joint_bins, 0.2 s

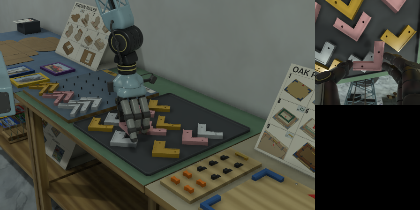R joints -28 39 -31 133 55 21 37, 524 1 75, 0 -3 -100, 5 -100 3, 81, tips 0 -54 176, 30 50 178, 0 51 178, -30 112 167. Torso joints 562. Base. Camera 117 -1204 693, 36 85 -40, 92 -39 1

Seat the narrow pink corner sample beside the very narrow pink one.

112 123 142 130 112 119 98 111 128 128 128 128 128 128 128 128 128 128 129 128 128 128 128 128
